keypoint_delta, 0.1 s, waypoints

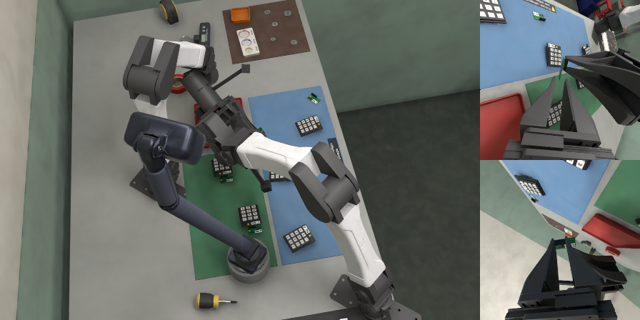R -46 1217 884, 24 52 82, -76 62 -17, 17. L -79 1209 923, 58 53 -62, -30 -57 -77, 15. Camera 1316, -7 83 56, 100 8 0

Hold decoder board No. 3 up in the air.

R500499500493508498508496502 L500500500500499500500499499
